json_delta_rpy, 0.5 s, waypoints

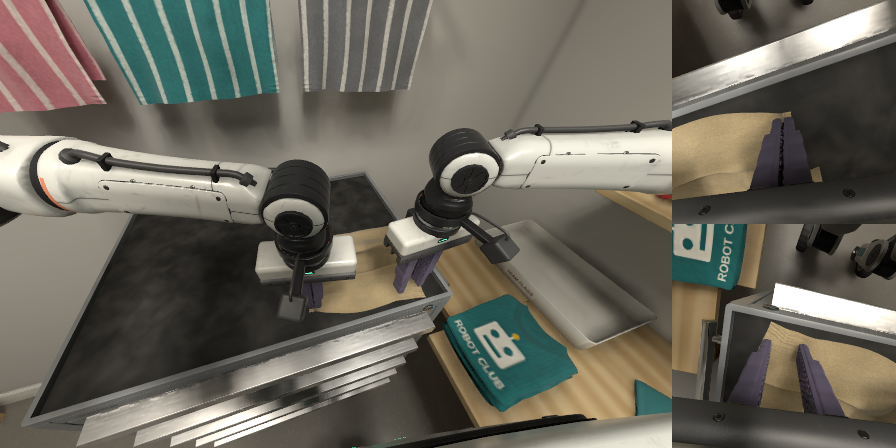R 358 -184 982, 0 0 -100, -22 98 0, 32. L 350 2 974, 8 0 -100, 3 100 0, 2. Base. Head -8 45. Camera 150 -11 1373, 70 -10 -71, -14 -99 0

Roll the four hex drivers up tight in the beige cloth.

{"right": {"position": {"x": 0.4, "y": 0.1, "z": -11.6}, "rotation": {"roll": -0.2, "pitch": 0.0, "yaw": 0.0}}, "left": {"position": {"x": -0.1, "y": -0.1, "z": -2.9}, "rotation": {"roll": 0.0, "pitch": 0.0, "yaw": 0.1}, "grip": 0.02}, "base": {"forward": 0.2, "left": 0.0, "turn_left": 0.0}, "head": {"pan": 0.0, "tilt": -0.2}}
